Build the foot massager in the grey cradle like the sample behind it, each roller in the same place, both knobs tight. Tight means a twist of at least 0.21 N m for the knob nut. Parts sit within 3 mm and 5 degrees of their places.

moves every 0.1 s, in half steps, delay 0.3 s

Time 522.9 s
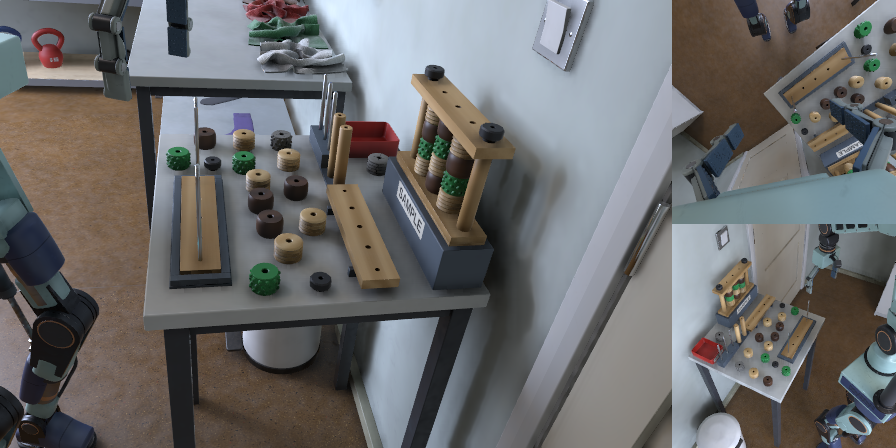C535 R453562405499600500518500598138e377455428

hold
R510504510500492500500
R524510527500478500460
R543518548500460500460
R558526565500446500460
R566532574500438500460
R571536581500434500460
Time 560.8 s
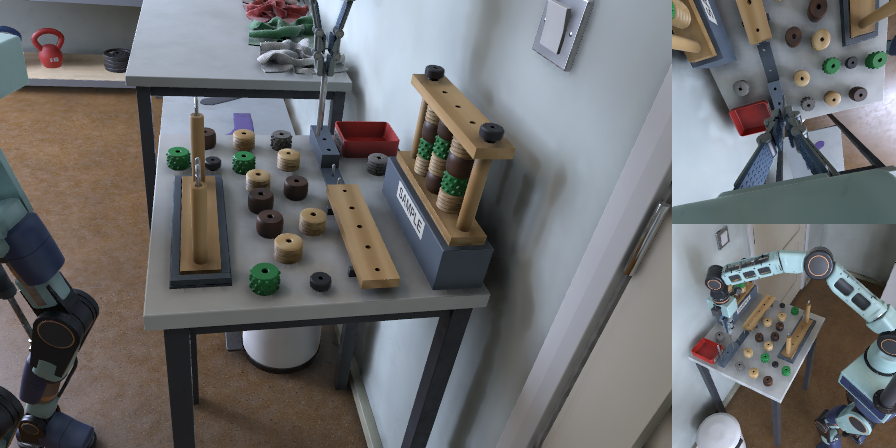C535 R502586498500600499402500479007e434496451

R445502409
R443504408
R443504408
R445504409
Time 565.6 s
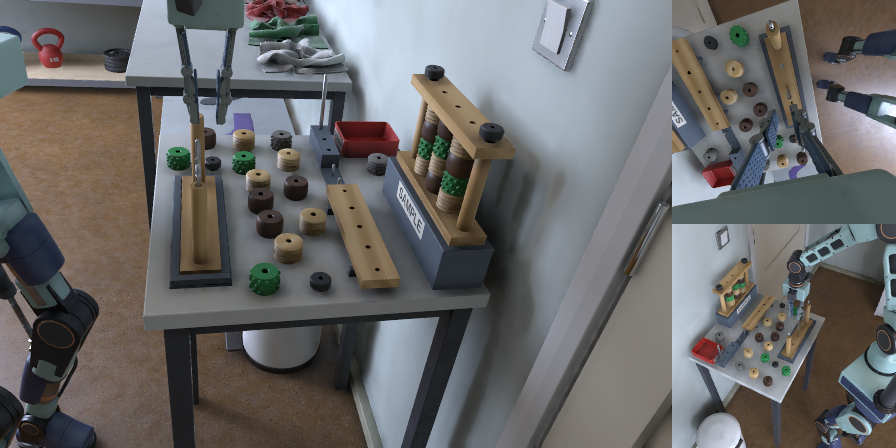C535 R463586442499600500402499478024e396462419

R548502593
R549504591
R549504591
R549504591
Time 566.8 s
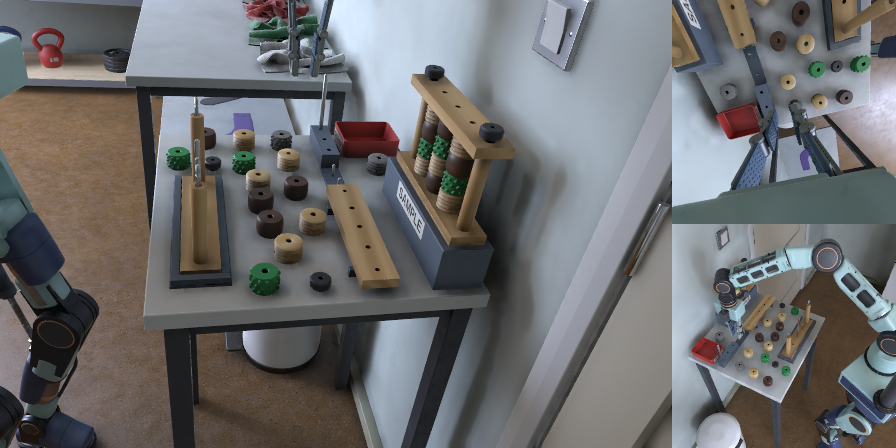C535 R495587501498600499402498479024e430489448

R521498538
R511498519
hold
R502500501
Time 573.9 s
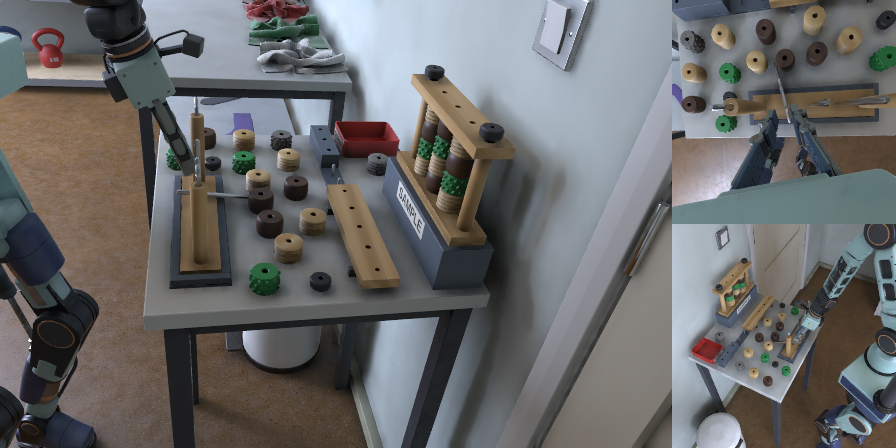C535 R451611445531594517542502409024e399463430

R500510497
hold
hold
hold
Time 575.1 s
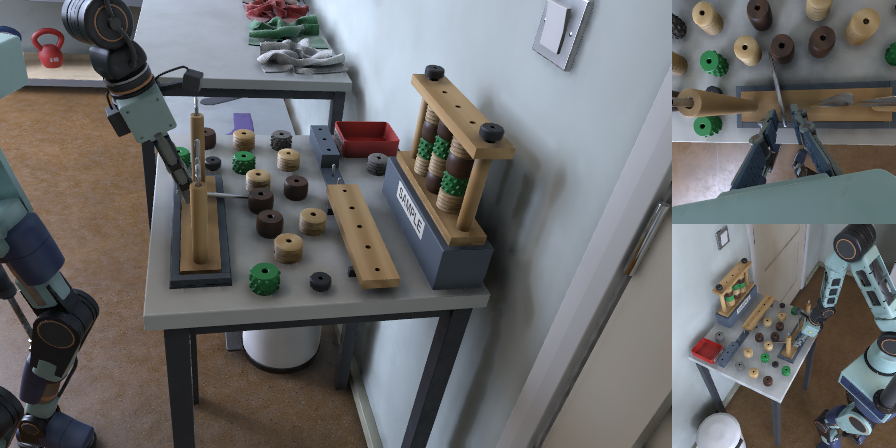C535 R451623444532594516544500410024e413471443

hold
R500502500
hold
hold
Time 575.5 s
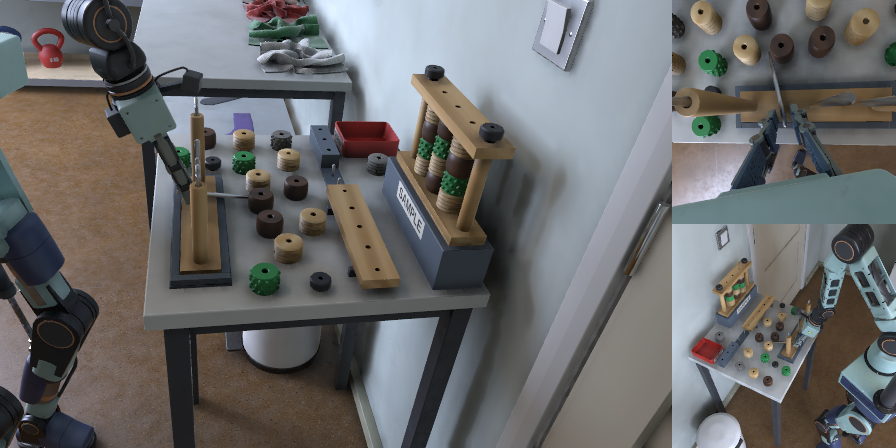C535 R451623444532593515544500410020e413472444

hold
hold
hold
R499474502
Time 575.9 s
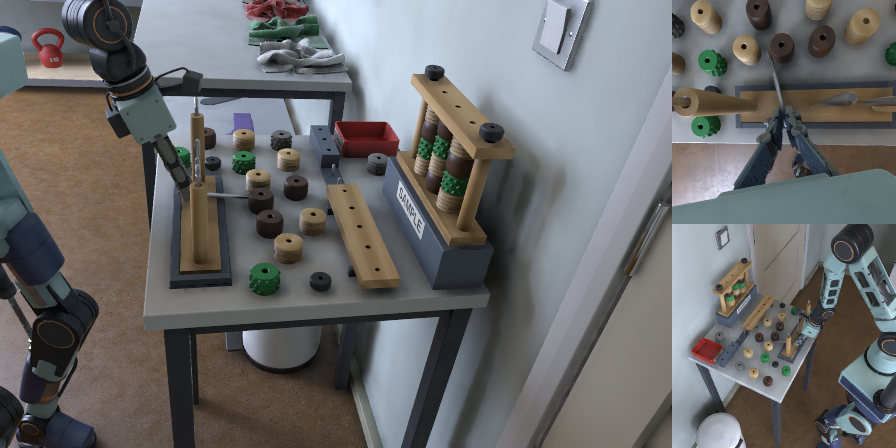C535 R451623444532593515544500410007e413472445

R497452503
R497458503502500501500
R500478503502500504500
R504486501501502506500
R494492501499502507500e487494456
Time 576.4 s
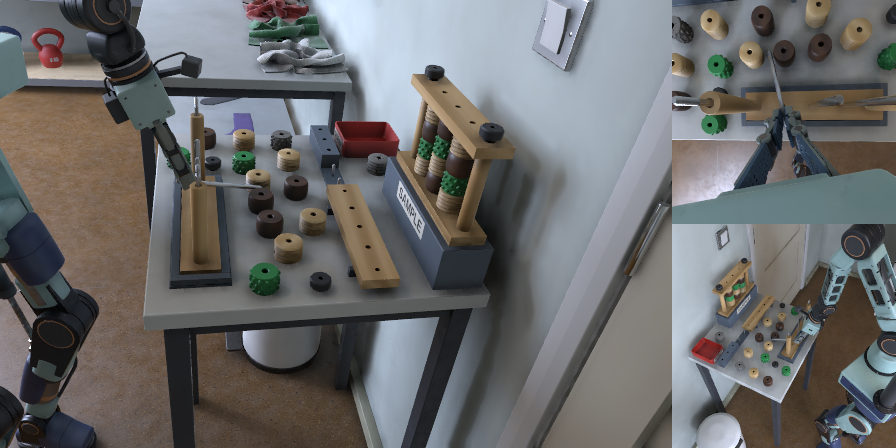C535 R451617445532593515543500410007e408467442

R486498504500500510500e493498430
R492494504501500508500e490502410
R513480497500500500500e481504405
R519476495500502497500e480506422
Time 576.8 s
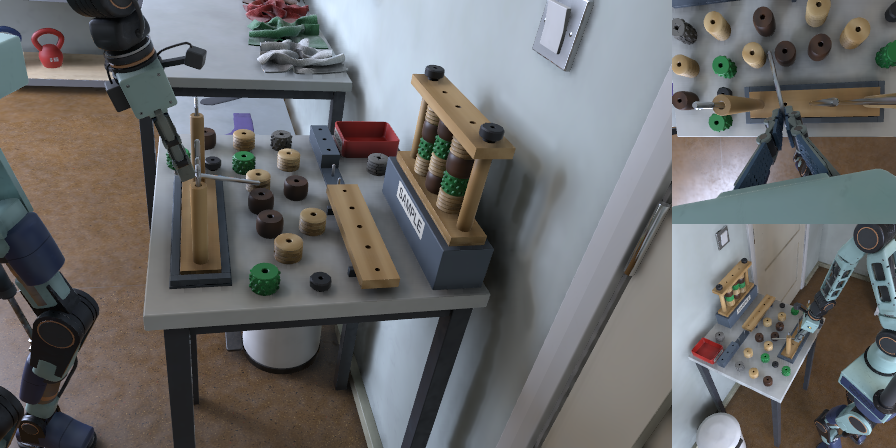C535 R450615445527595515543502410007e403465434

R513482497500502500500e485508439
R500486503500500503500e488508452
R499484504502500504500e487506459
R500484503501500506500
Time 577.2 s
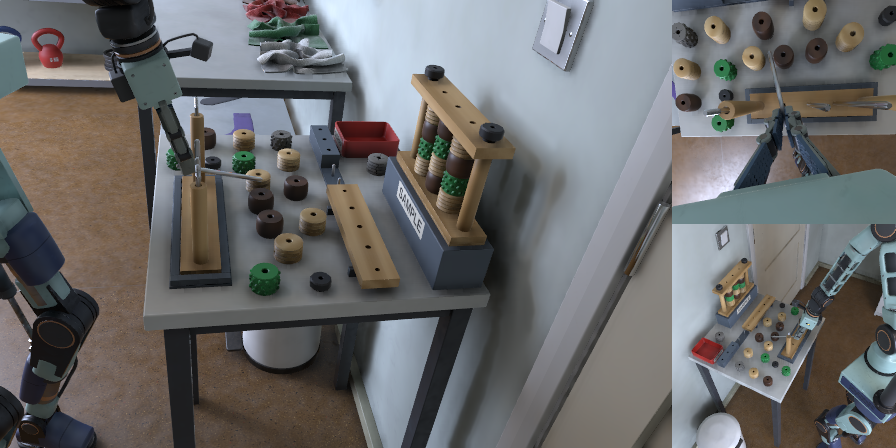C535 R452611445526596513541502409007e400465416

R502486501
R502486501498502506500
R507474503495506525500e512522463
R512462507493510546500e540548447
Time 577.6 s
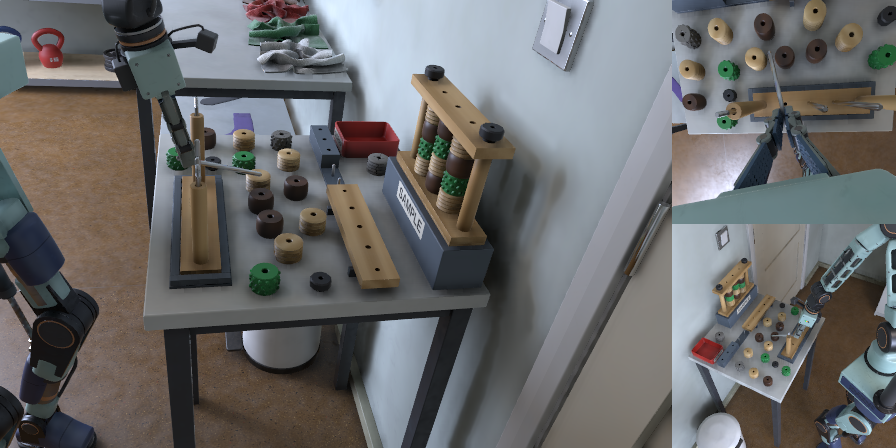C535 R452608445523596513542503409007e397467407

R511458512491510559500e574568459
R512464510488512562500e597576494
R512472510484512564500e611582525
R512480507480512563500e613588545
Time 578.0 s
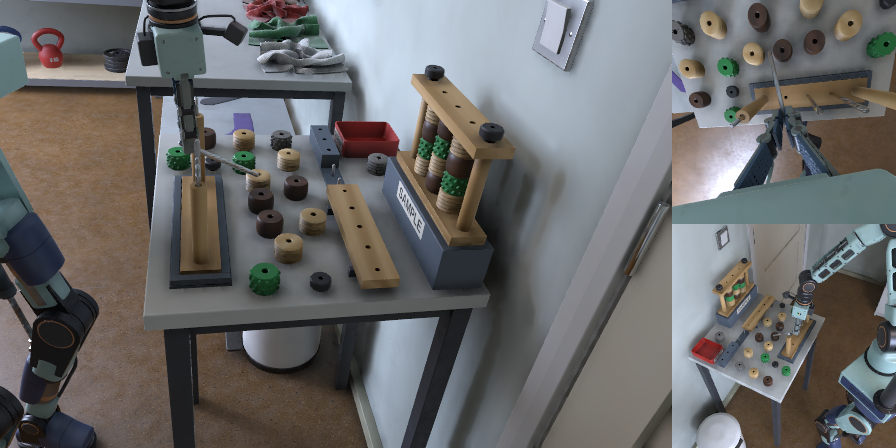C535 R454601446500600509535508407007e400472399

R512484504477510564500
R512488504475510562500
R510492503475510560500
R507494501474508554500
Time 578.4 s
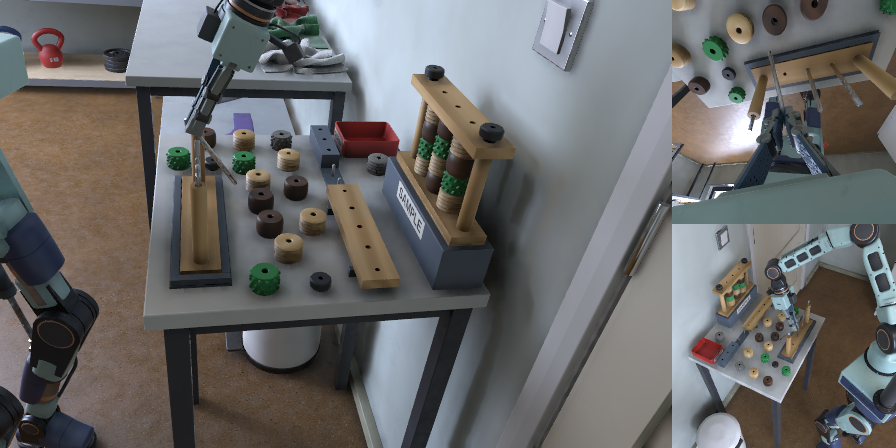C535 R457595448454589499522511403007e422489402

R504496501480504538500e545576565
R504500501
hold
hold
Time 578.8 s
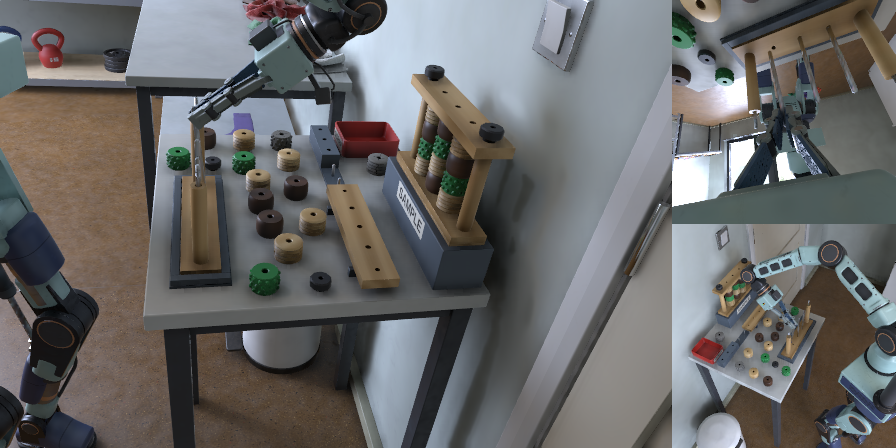C535 R459592448421561492512502401007e440512416

R503500500500500500500
R502500501
hold
hold
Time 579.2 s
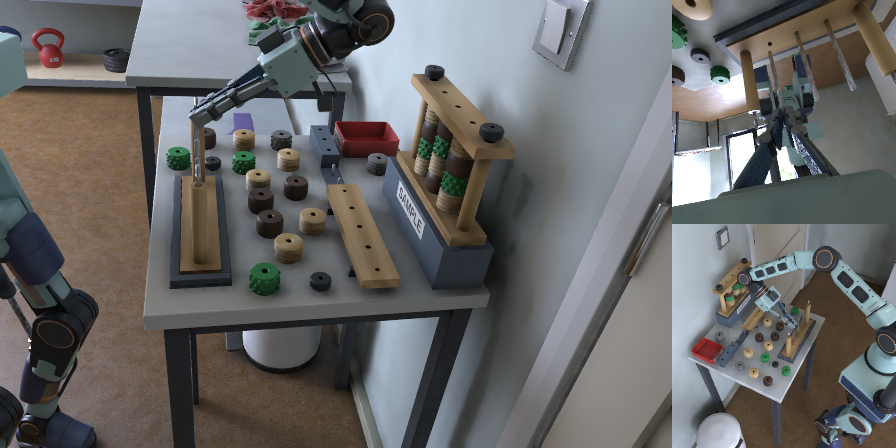C535 R459592448420558490513500401007e443516420

hold
R500504497
R501508496
R499510494
R501510496
R500510497
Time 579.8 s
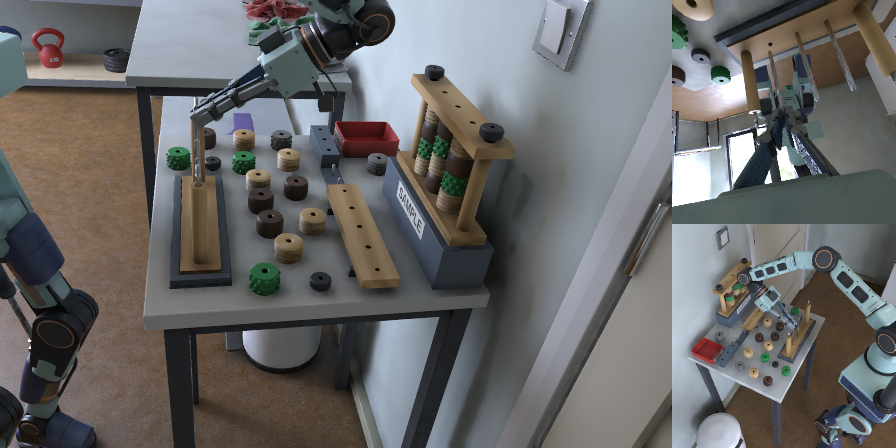C535 R459593448419558490513500401007e443516421

R500512500
R500510500
R500508500
R500508500
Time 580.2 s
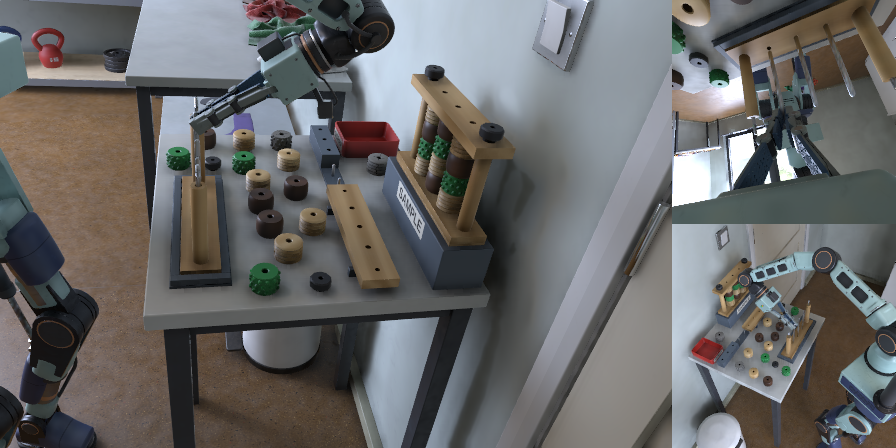C535 R459595447419558490513500401007e443517420

R500508500
R500510500499500502500
R500510500
R500508500
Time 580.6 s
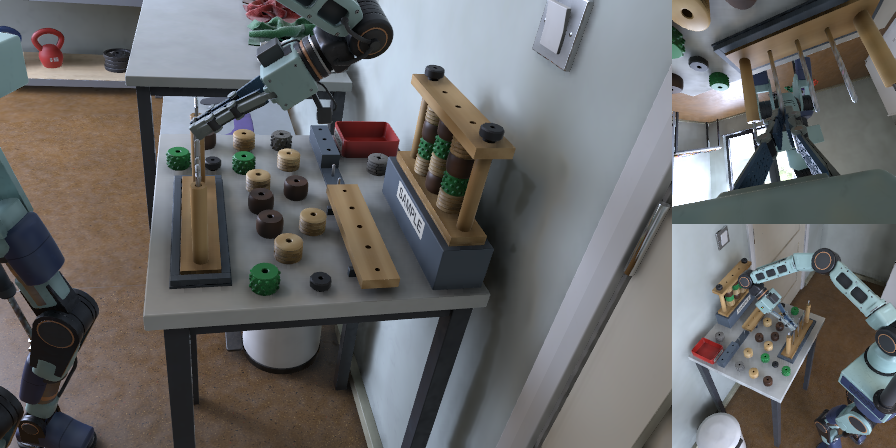C535 R459597447419558490513500401007e444518420

R500508500
hold
R500500500
hold
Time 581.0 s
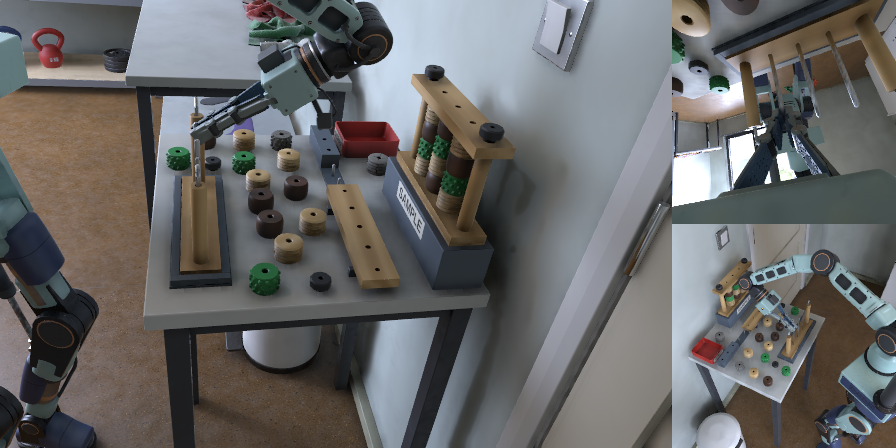C535 R459599447419558490513500401007e444520421

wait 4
R500500500500500500517
hold
hold
hold
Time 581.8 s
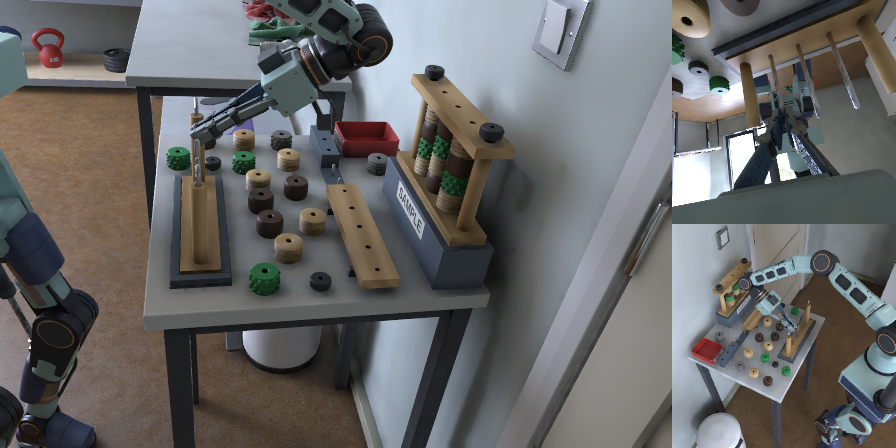C535 R459599447419558490513500401007e444520421

R500498500
R500476500
R500448500
R502438504498502496500
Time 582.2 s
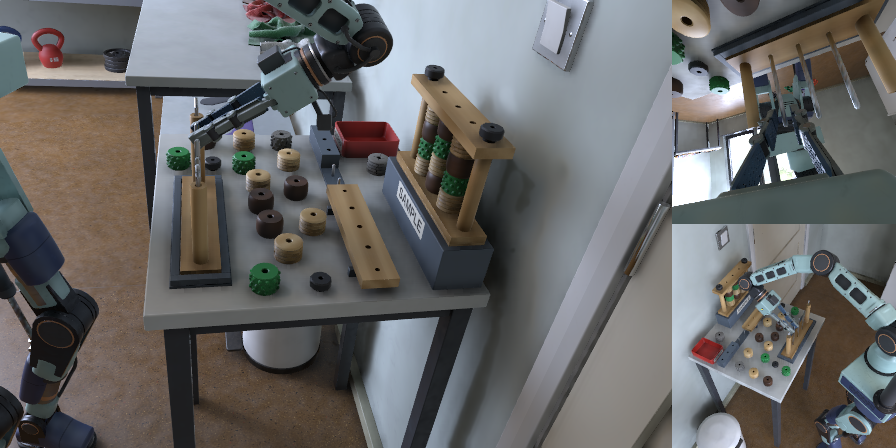C535 R459599447419558490513500401024e444520421

R507442511493506492500
R519464528482518481500
R532492546471530469528
R542522562463542457500
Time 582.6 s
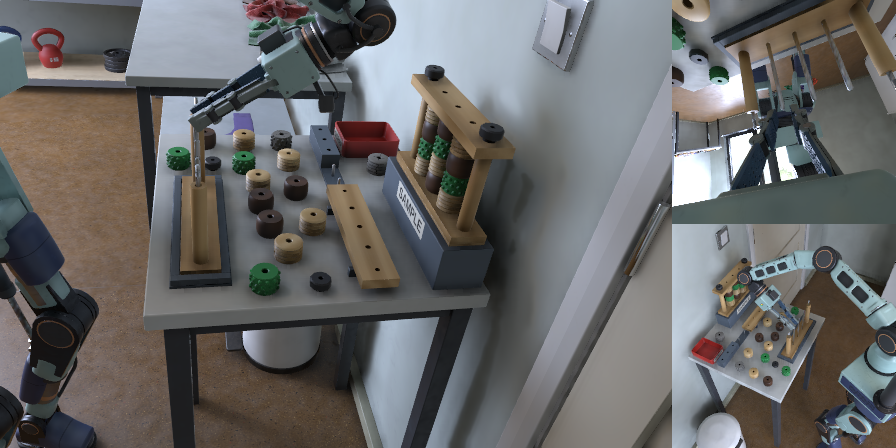C535 R459590448420559490512499401024e442515420

R551544574459554449500
R554556577462560449500
R555560578467566448500
R553564574475566449500
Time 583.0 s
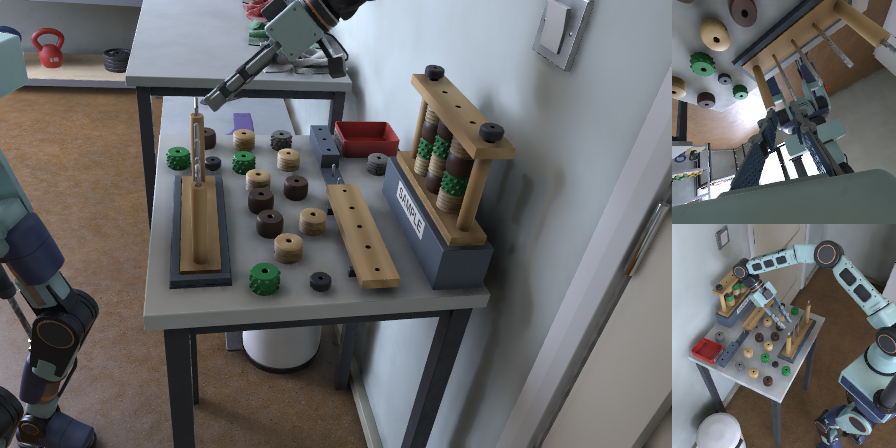C535 R466588457433573492489479403030e439505426

R552564573480566448500
R550566571488568452500
R550566569494566454500
R543556555497556462500
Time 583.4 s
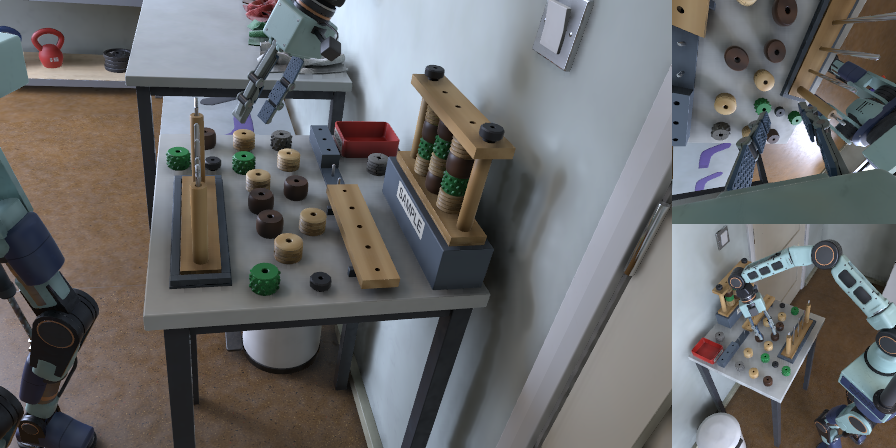C535 R477601473461592496437470428052e437498435

R528538538501542473500
R516522521501524483500
R507510508
R502502504
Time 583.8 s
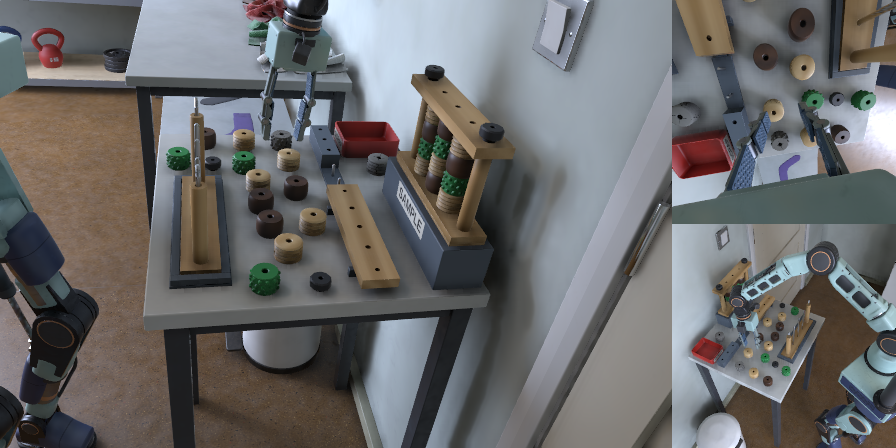C535 R488614488492600499406492468052e434495446

hold
R500500500
hold
hold
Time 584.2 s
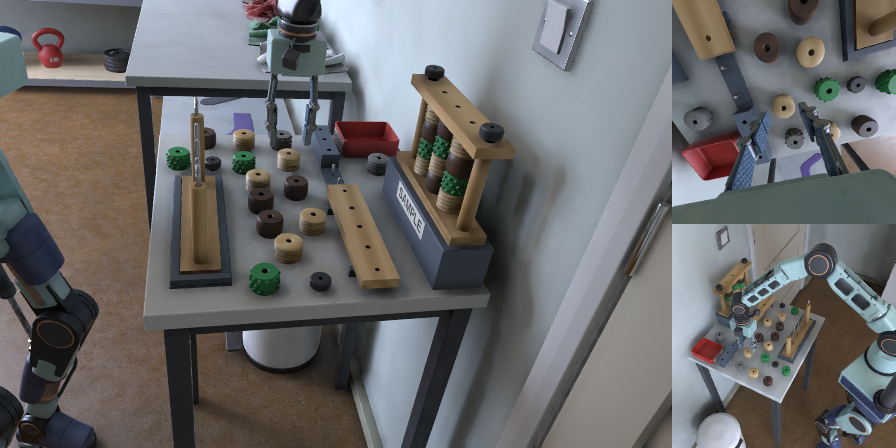C535 R490617491499600500402499478052e433494449

R500522497
R500540497
R500546497
R500536500
R500522500
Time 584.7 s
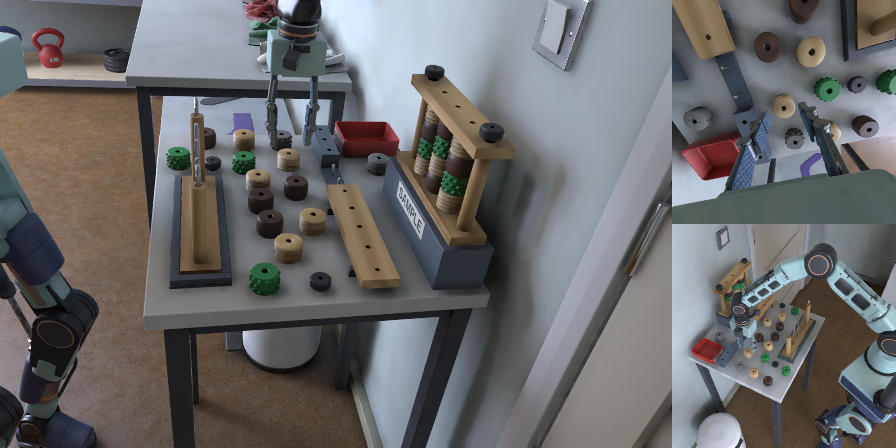C535 R490618491499600500402499478052e434495449

hold
hold
R498500499500500500478
hold
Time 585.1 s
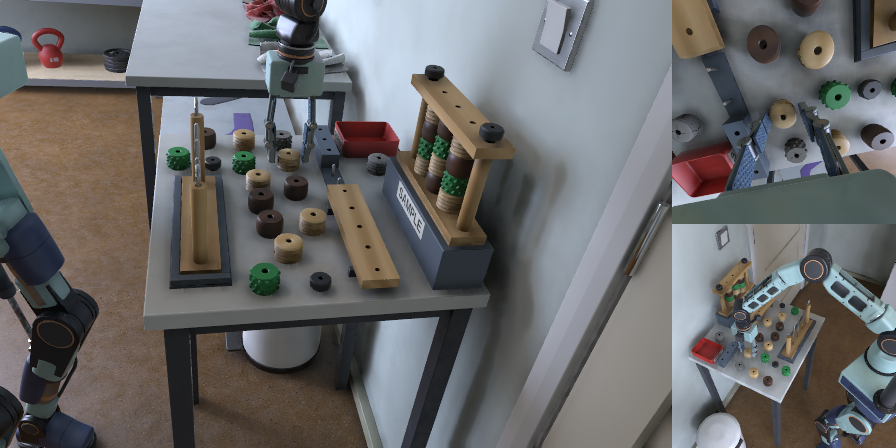C535 R490627490499600500402499478052e436500451

R500502500
hold
hold
hold
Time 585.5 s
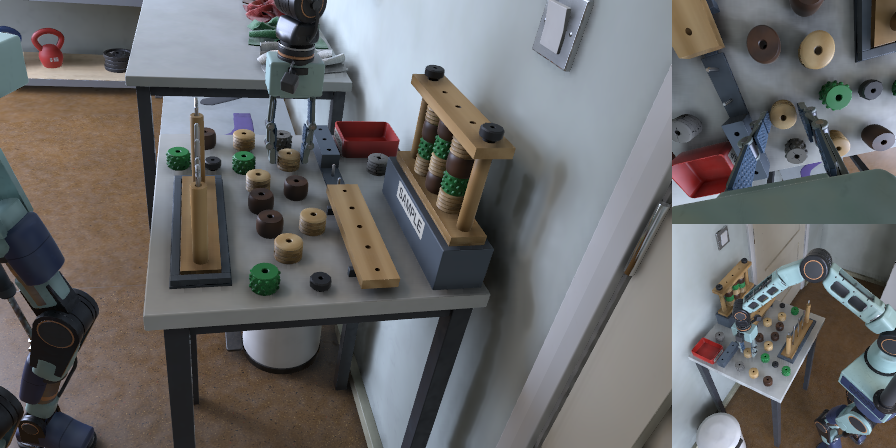C535 R490627490499600500402499478044e436500450

hold
hold
R498474496
R493446489
R484420479
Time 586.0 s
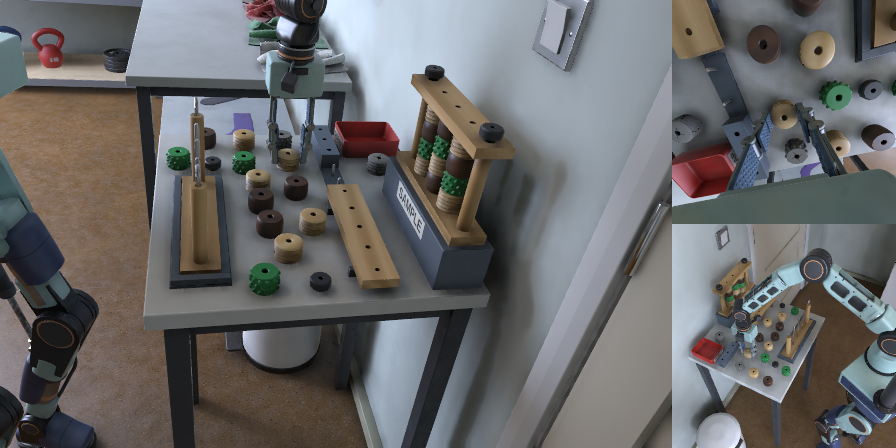C535 R490627490499600500402499478042e436500450

R472414467
R467410458
R465414454
R462418451
